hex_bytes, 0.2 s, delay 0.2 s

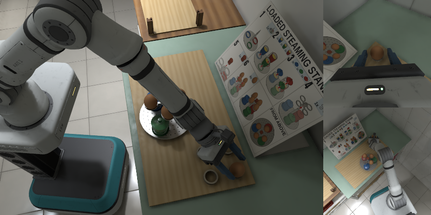R 191 711 227, 63 63 -45, -58 0 -81, 59. Camera 770, -3 85 52, 100 4 0

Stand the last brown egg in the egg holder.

7FB7FF804800800800758
